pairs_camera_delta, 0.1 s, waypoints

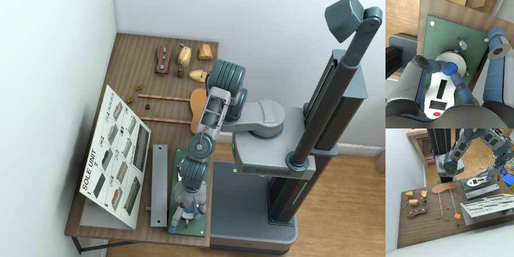R -14 273 1418, -7 58 81, -83 -48 27, 15, tips 0 -17 155, 100 0 155, 0 16 155, -100 0 154. Base. Camera 1357, 7 -58 -81

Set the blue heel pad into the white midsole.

position x=+0 y=-1 z=-1 rotation rx=+0.5 ry=+0.0 rz=-0.2 grip=+11 thumb thumb_x=+0 thumb_y=-6 thumb_z=+2 index index_x=+22 index_y=+0 index_z=-15 middle middle_x=+0 middle_y=+7 middle_z=+2 ring ring_x=-19 ring_y=+0 ring_z=-12 | base forward=+0 left=+0 turn_left=+0.1
